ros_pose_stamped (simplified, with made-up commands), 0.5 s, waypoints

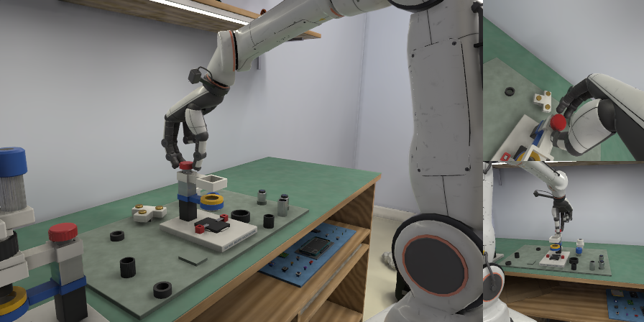R 647 93 179, -1 -1 -100, 94 34 -1, 39, tips 21 36 177, 34 96 178, 9 97 178, -14 57 93, -30 56 84. Base. Camera -117 462 359, 80 -56 -21, -57 -82 1
pose: {position: {x: 0.6471, y: 0.0928, z: 0.1787}, orientation: {x: 0.574, y: 0.819, z: -0.007, w: 0.001}}
gripper: {position: 0.0390}
thumb: {thumb_x: 0.0212, thumb_y: 0.0360, thumb_z: 0.1767}
index: {index_x: 0.0339, index_y: 0.0962, index_z: 0.1780}
middle: {middle_x: 0.0091, middle_y: 0.0966, middle_z: 0.1781}
ring: {ring_x: -0.0138, ring_y: 0.0574, ring_z: 0.0932}
little: {little_x: -0.0300, little_y: 0.0557, little_z: 0.0843}
base: {forward: 0.0000, left: 0.0000, turn_left: 0.000}

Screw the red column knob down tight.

pose: {position: {x: 0.6482, y: 0.0945, z: 0.1787}, orientation: {x: 0.319, y: 0.948, z: 0.000, w: -0.001}}
thumb: {thumb_x: 0.0213, thumb_y: 0.0373, thumb_z: 0.1766}
index: {index_x: 0.0339, index_y: 0.0954, index_z: 0.1780}
middle: {middle_x: 0.0090, middle_y: 0.0957, middle_z: 0.1780}
little: {little_x: -0.0296, little_y: 0.0559, little_z: 0.0840}
base: {forward: -0.0001, left: 0.0002, turn_left: 0.000}
